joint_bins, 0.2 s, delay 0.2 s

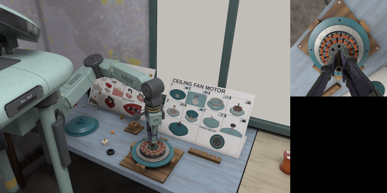R joints 2 107 83 117 72 88 117, 419 -380 900, 0 0 -100, 84 55 0, 11. Torso joints 618. Base. Camera -411 -629 1569, 84 28 -47, 31 -95 -2

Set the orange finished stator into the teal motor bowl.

128 128 129 129 129 127 128 0 127 128 128 128
